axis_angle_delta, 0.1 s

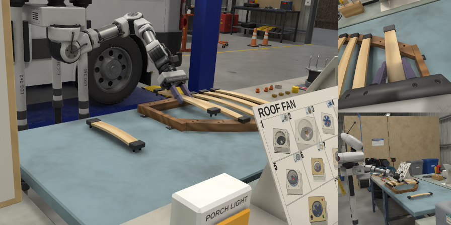R 769 213 85, 78 -2 -62, -2 -100 0, 38. Base. Camera 1738 -782 479, -69 65 -31, 67 74 6

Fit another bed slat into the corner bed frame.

position: 0.0 3.5 -0.5; rotation: 0.07 -0.11 0.99 0.5; gripper: 2.8
